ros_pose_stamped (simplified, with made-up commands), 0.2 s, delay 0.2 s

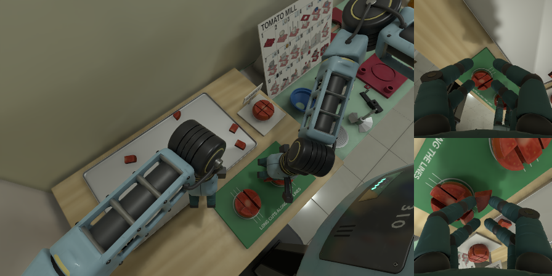R 253 -64 941, 16 -5 -99, 67 74 7, 15, tips 19 -16 131, 19 15 131, -19 9 130, -19 -12 130. L 327 137 1041, -9 1 -100, 76 -64 -7, 26, tips 18 21 131, 19 -21 131, -19 -20 131, -19 21 131. Base. Camera 247 207 1554, 31 -29 -90, -64 -76 2
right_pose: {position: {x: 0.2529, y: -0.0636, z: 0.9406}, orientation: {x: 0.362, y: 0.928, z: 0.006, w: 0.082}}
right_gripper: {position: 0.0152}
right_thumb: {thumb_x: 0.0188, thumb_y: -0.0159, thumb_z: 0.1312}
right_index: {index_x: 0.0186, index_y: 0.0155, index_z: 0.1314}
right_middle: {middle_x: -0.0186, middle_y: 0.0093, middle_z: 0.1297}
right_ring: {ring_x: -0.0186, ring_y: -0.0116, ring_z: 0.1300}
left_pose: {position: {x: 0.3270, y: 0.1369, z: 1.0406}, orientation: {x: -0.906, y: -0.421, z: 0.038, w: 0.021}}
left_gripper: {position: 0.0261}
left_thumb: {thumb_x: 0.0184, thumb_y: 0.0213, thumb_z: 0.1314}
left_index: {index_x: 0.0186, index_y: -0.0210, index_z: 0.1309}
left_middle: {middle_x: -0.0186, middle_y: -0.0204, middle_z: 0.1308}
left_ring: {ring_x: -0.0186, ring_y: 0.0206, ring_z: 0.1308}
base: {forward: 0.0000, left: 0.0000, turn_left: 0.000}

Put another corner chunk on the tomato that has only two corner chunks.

right_pose: {position: {x: 0.2534, y: 0.0509, z: 0.9341}, orientation: {x: 0.096, y: 0.989, z: 0.027, w: 0.113}}
right_gripper: {position: 0.0005}
right_thumb: {thumb_x: 0.0189, thumb_y: -0.0126, thumb_z: 0.1302}
right_index: {index_x: 0.0186, index_y: 0.0100, index_z: 0.1296}
right_middle: {middle_x: -0.0186, middle_y: 0.0096, middle_z: 0.1301}
right_ring: {ring_x: -0.0186, ring_y: -0.0113, ring_z: 0.1298}
left_pose: {position: {x: 0.3981, y: 0.1054, z: 0.9951}, orientation: {x: -0.830, y: -0.557, z: 0.005, w: 0.001}}
left_gripper: {position: 0.0262}
left_thumb: {thumb_x: 0.0184, thumb_y: 0.0212, thumb_z: 0.1313}
left_index: {index_x: 0.0186, index_y: -0.0211, index_z: 0.1308}
left_middle: {middle_x: -0.0186, middle_y: -0.0204, middle_z: 0.1309}
left_ring: {ring_x: -0.0186, ring_y: 0.0204, ring_z: 0.1309}
